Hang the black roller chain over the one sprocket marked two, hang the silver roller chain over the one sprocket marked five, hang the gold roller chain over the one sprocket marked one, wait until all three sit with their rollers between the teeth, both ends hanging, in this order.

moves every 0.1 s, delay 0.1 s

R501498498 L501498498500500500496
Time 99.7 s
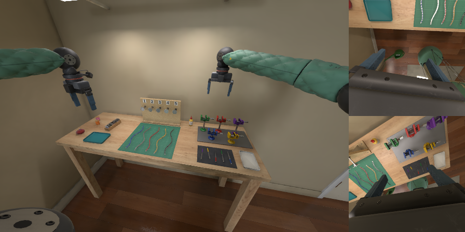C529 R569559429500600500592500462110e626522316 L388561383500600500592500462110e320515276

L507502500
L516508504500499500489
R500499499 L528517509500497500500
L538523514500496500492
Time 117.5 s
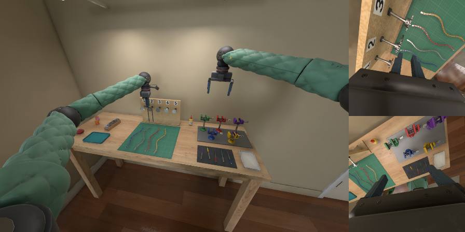C529 R568559428500600500592500462110e626522315 L446596463500600500508500400023e371567364

L498501483500480500500e496503497
L497504483500480500500
L497506484500480500500
L498507485500481500500
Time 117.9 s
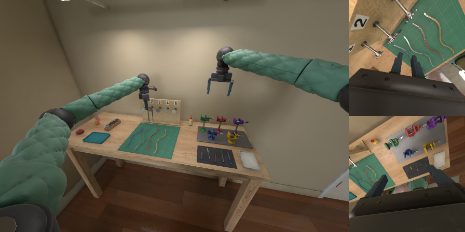C529 R568559428500600500592500462110e626522315 L445599456500600501536501407023e366567360

L498508485499481500500
L498510485499480500500
L498512486500480500500
L498512487500481500500
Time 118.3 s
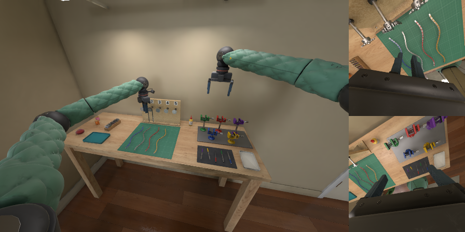C529 R568559428500600500592500462110e626522315 L444603451499600500561500421023e362569357

L498512487500481500500
L499513486500480500500e497505497
L499513486500480500500e497504497
L498512487500480500500
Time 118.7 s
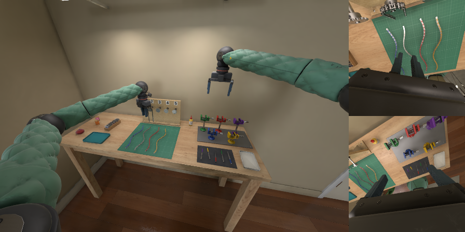C529 R568559428500600500592500462110e626522315 L443609446499600500581500441023e358571354

L498513487500480500500
L498514486500480500500
L498513487500481500500
L498512487500481500500
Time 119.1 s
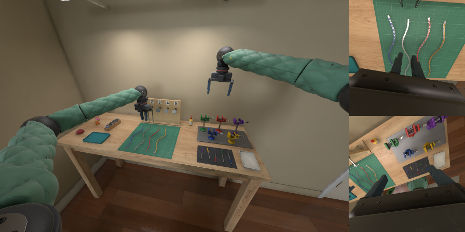C529 R568559428500600500592500462110e626522315 L442615441499600500594501466023e355572350

L498512487500481500500
L498513486500480500500
L499513486500481500500
L498513486500480500500
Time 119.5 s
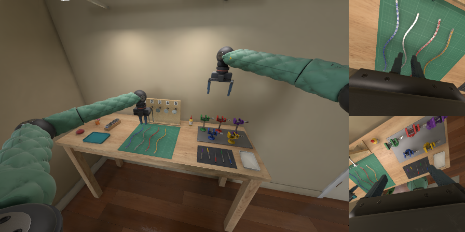C529 R568559428500600500592500462110e626522315 L441622436499600500600501494023e352574347

L498513487500480500500
L498513487500480500500
L499512487501481499500e497501497
L499510489501485500500
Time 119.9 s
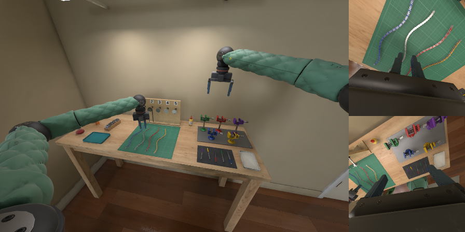C529 R568559428500600500592500462110e626522315 L440628431499600500598501522023e349575344

L499506492500489500500
L500503495500494500500
L500500497
hold
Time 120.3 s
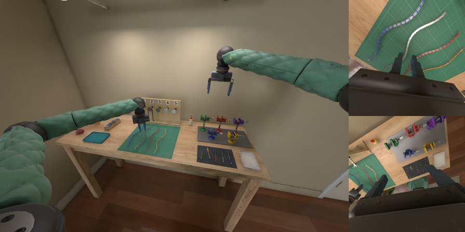C529 R568559428500600500592500462110e626522316 L440630429500600500594500535023e347574342

hold
L501511498
L501523498499499500500
L501530498
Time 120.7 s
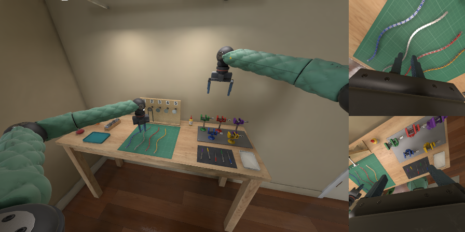C529 R568559428500600500592500462110e626522316 L440634428500600500594500535023e347574342

L502528499500499499500
L501521498
L501511498
L500504499
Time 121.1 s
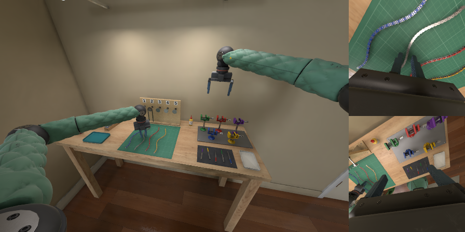C529 R568559428500600500592500462110e626522315 L440644428500600499593500536023e347578342

hold
L500498499
L501498499500500500477
hold
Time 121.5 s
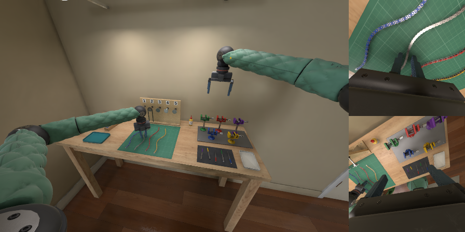C529 R568559428500600500592500462110e626522316 L440645428501600499593500536023e347578342

L500498499
hold
hold
hold
L501491499
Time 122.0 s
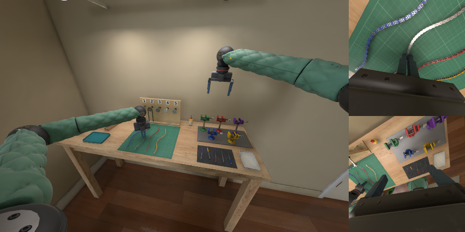C529 R568559428500600500592500462110e626522316 L440645428501600499593500536005e347578342

L501484499
L500475499500503500500
L500469498500506500500
L501461498500509500500
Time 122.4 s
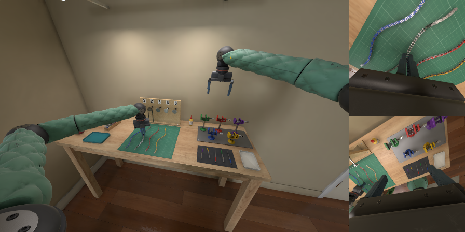C529 R568559428500600500592500462110e626522315 L440639428501600499594500534005e347577342

L501454499500512500500e505490507
L501451499500515500500
L500449499500518500500
L500450499500519500500
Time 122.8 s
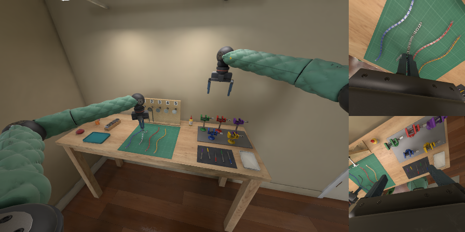C529 R568559428500600500592500462110e626522315 L440621428501600499599499516005e347572342

L501451500500519501500
L506457501500519501500
L512463503500519500500
L518473506500519500500
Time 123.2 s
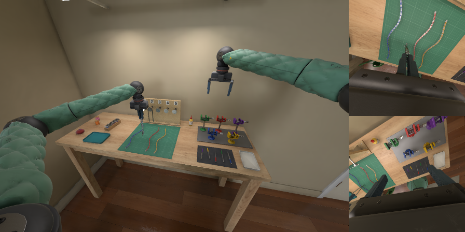C529 R568559428500600500592500462110e626522316 L441603429500600499599500488005e348569345

L524479509500519500500
L531489511500519500500e529501526
L536494513501519500500
L538497514501519500500
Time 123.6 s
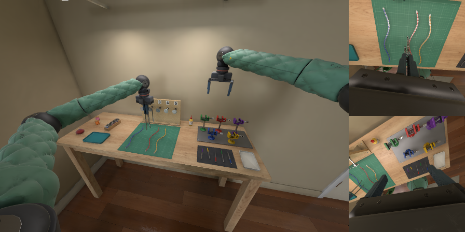C529 R568559428500600500592500462110e626522315 L452596433500600499592499462005e356568352

L538498514500519500500
L539497514500519500500
L539497513501518500500
L540497514501519500500
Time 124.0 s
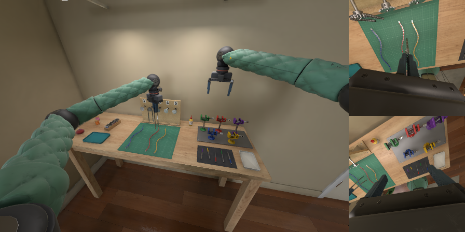C529 R568559428500600500592500462110e626522315 L467596440500600499579499438005e369569362

R500498498 L539497514501519500500
L539497514501519500500
L539498514501519500500
L537498514500519500500e540499518
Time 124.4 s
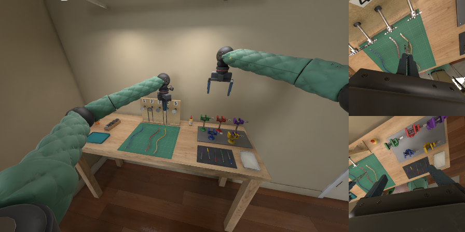C529 R568559428500600500592500462110e625522315 L483596446500600499559500419005e383570370

L535497512500518499500
L531496511500515499500
L528497509501513500500
L521498507501510500500
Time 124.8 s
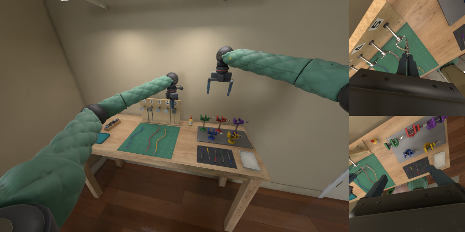C529 R567559428500600500592500462110e625522315 L496595452500600499539499408005e397569377

L515498504501508500500
L510498502500505500500
L506497501500503500500
L503498500
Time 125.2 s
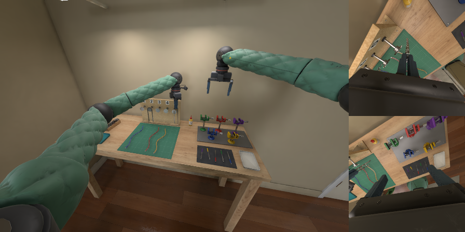C529 R567559428500600500592500462110e625522315 L502596454500600499529499404005e403568379

hold
hold
hold
hold
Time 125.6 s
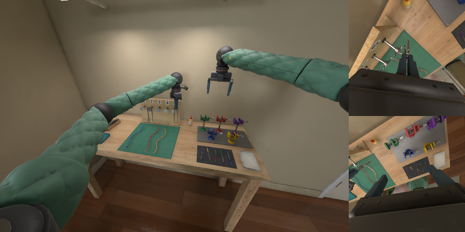C529 R567559428500600500592500462110e625522315 L502596454500600499528499404005e404568379

hold
hold
L501497499
hold
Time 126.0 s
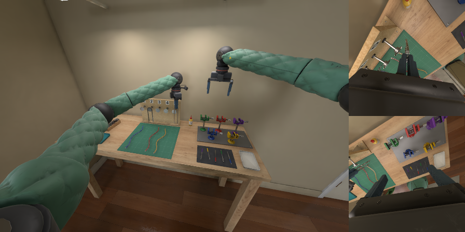C529 R567559428500600500592500462110e625522315 L502596454500600499528499404005e404568379

hold
hold
hold
hold
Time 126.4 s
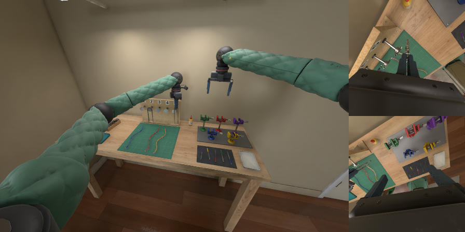C529 R567559428500600500592500462110e625522315 L503595454500600499528499404005e404568379

hold
hold
hold
hold
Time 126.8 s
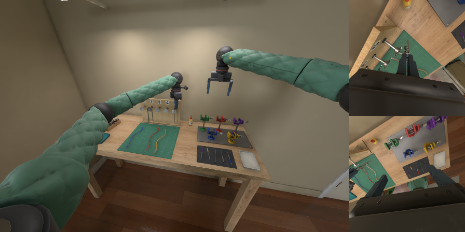C529 R567559428500600500592500462110e625522315 L503595454500600499528499404005e404568379

hold
L500498501501503500500
L499498503501505500500
L499498505501506500500
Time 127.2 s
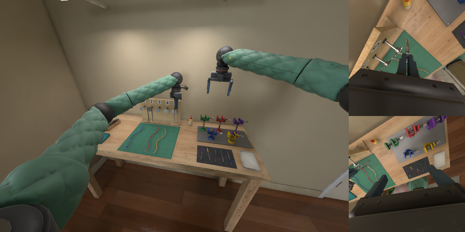C529 R567559428500600500592500462110e625522315 L502595455500600500526500403005e404568379

L499498505501506500500
L499498505500506500500
L497498504500505500500
L495498503500503500500
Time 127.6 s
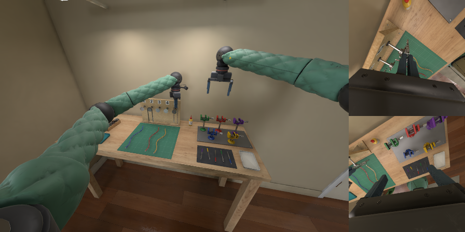C529 R567559428500600500592500462110e625522315 L502595458500600500518500402005e405568379

L493498501501503500500
L492497501
L492497501500503501500
L492498501500506501500
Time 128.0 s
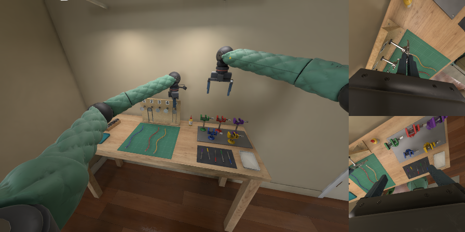C529 R567559428500600500592500462110e625522315 L499595459500600501514501401005e403568379

L494499501500510500500
L495498501500514500500e506500502
L497497501500516500500e508498503
L499498501500516500500
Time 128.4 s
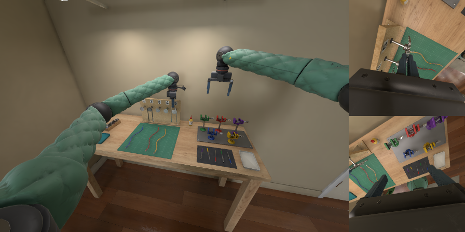C529 R567559428500600500592500462110e625522315 L496596460500600500498500400005e402567378

L501499500500516500500
L503500499500510500500
L505500498
L505502498
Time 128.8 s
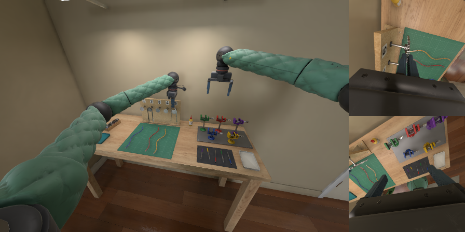C529 R567559428500600500592500462110e625522315 L496596461500600500480500402005e402567379

L506504497
L505507497
L504508498
L502508499
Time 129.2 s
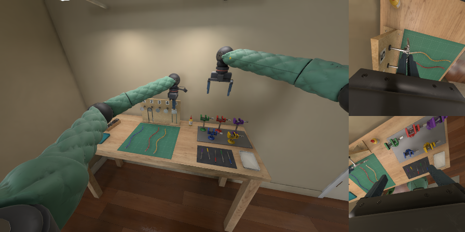C529 R567559428500600500592500462110e625522315 L498599460500600500480500402005e403568379

L501506499
L501503498
hold
hold
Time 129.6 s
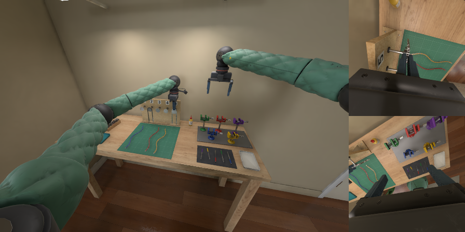C529 R567559428500600500592500462110e625522315 L499602460500600500480500402005e403569379

hold
hold
hold
hold
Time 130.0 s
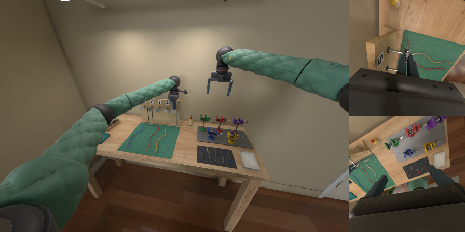C529 R567559428500600500592500462110e625522315 L499602460500600500480500402005e403570379

hold
hold
hold
hold
hold
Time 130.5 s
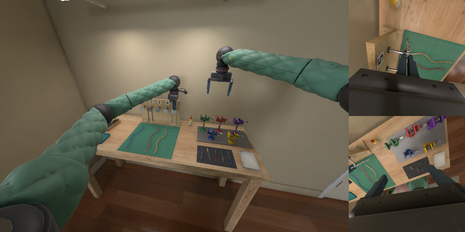C529 R567559428500600500592500462110e625522315 L499602460500600500480500402005e403570379

hold
hold
hold
L500498498500501500518
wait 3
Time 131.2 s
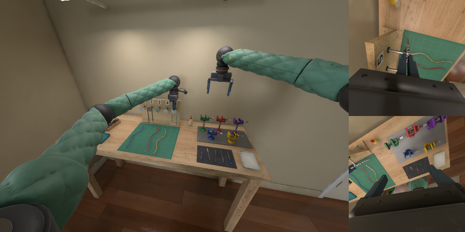C529 R567559428500600500592500462110e625522315 L499602460500600500479500402015e403570379

hold
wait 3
L501495499
L501492499
L500487497
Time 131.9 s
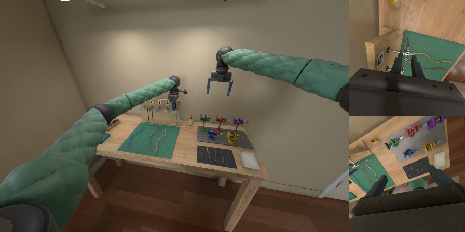C529 R567559428500600500592500462110e625522315 L499602460500600500479500402023e403569379

L499485495501499500500
L496488490501496500500
L493493484500492500500e494499498
L488497477500487500500
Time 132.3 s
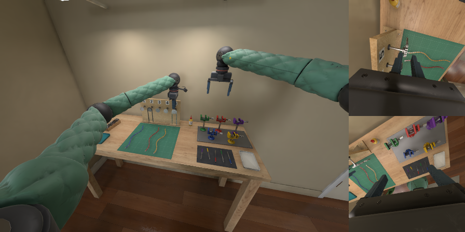C529 R567559428500600500592500462110e625522315 L498597458500600501482501402023e402568378

L484499473500484500500
L482506472499482500500
L483510473499481500500
L484517475499481500500
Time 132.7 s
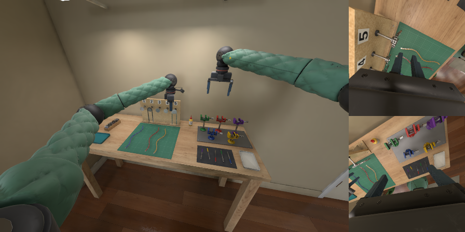C529 R567559428500600500592500462110e625522315 L492598449500600501503501400023e392569375

L484521477500482500500
R501499498 L484524478500482500500
L484524479500481500500
L483525480499481500500
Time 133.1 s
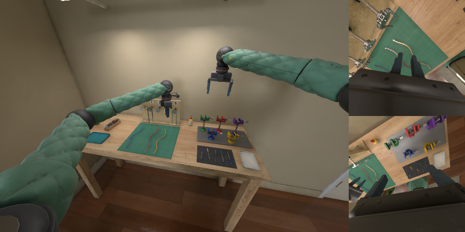C529 R568559428500600500592500462110e625522315 L485607439500600501529501404023e382574369

L483527479500481500500e482510488
L484525480500482500500
L484526479500482500500
L484526479499482500500
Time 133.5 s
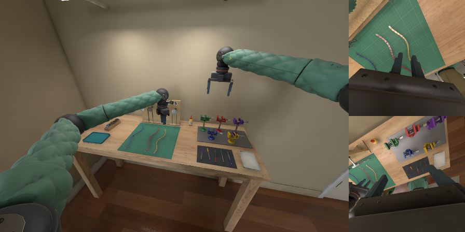C529 R568559428500600500592500462110e626522315 L478618432500600501554501416023e372577363

L484525480500482500500
L487520483500485500500
L491514488500489500500
L496506493
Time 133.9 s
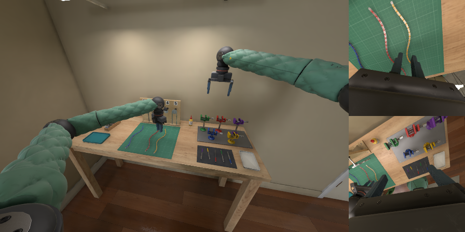C529 R568559428500600500592500462110e626522315 L472629424500600501573501432023e364580357

L498502497
hold
hold
hold
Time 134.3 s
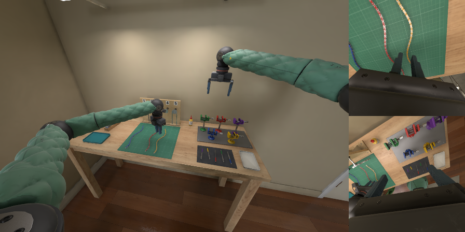C529 R568559428500600500592500462110e626522315 L470631423500600500576500435023e363581356

hold
L502510498500498500500
L502522498500497500500
L502530497500497500500
L502529498500498499500
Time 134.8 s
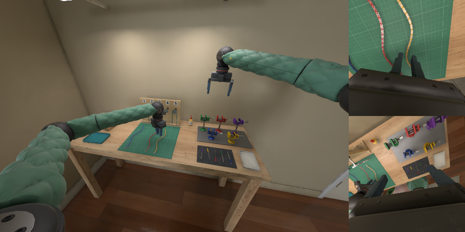C529 R568559428500600500592500462110e626522316 L471637423500600500578500437023e363583356

L502520498
R500498498 L500512498500499500500e506506503
L500503498e506502504
hold
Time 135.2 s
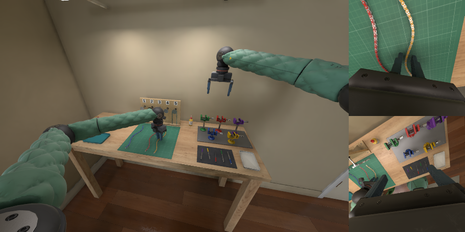C529 R568559428500600500592500462110e626522315 L471645422500600500579500439023e364586355

L501498499
L501499499500500500477
hold
hold
hold
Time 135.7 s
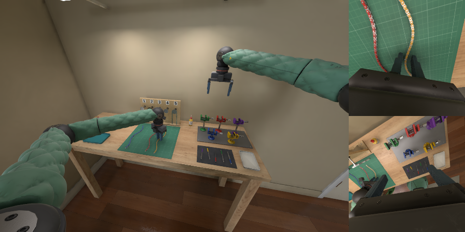C529 R568559428500600500592500462110e626522315 L471646422500600500579500439015e364585355

hold
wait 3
L500491499
L500484499
L500475499500501500500
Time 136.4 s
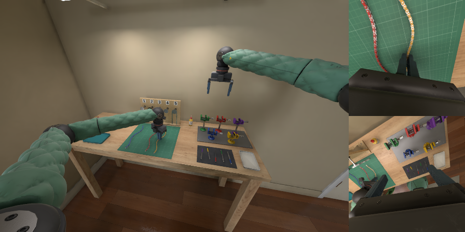C529 R568559428500600500592500462110e626522315 L471645422500600500579500439005e364585355

L501470498500503500500
L500460499500504500500
L501453499500505500500
L500450499500507500500e505485507
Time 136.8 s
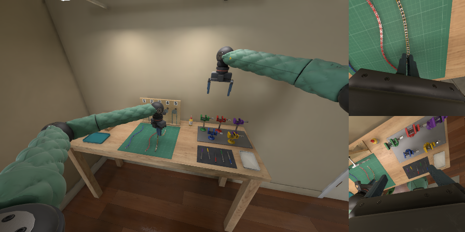C529 R568559428500600500592500462110e626522315 L471633422500600500577500436005e363582356

L501451499500508500500
L500449499500509500500
L500451499500509500500
L497457504500509500500
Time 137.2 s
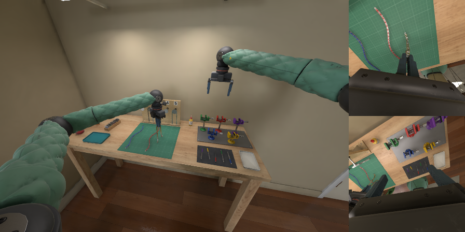C529 R568559428500600500592500462110e626522315 L471613422501600500570499428005e363575357

L493464509500508501500
L487472516500508501500
L482479522500509500500
L476488528500509500500e502495502
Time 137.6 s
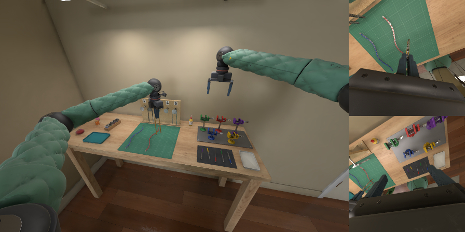C529 R568559428500600500592500462110e626522316 L468599426500600500560500420005e365571359

L473494533501508500500
L471497535501508500500
L471498536501509500500
L470497536501509500500
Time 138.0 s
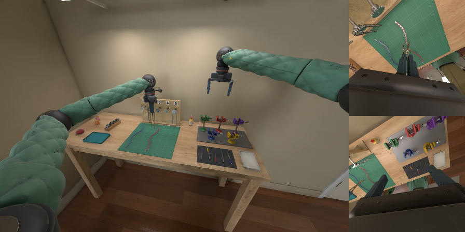C529 R568559428500600500592500462110e626522315 L457596440501600499550499413005e364569358

L471497536501509501500
L473498533501508501500
L474498531501507501500e513496510
R501498498 L476497528501507500500
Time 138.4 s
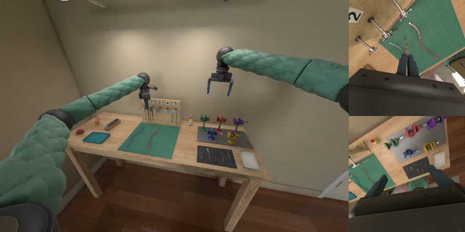C529 R568559428500600500592500462110e626522315 L446596454500600499539499408005e366568360

L480496525501506500500
L485498518500505500500
L489497513
L493497508501502501500
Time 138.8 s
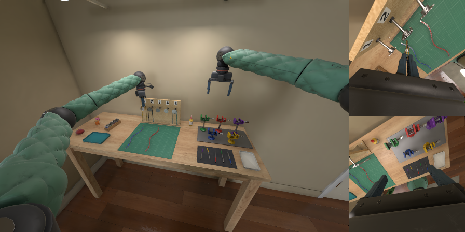C529 R568559428500600500592500462110e626522315 L437596465501600499531499405005e368566361

L496497504
hold
L500498499
hold
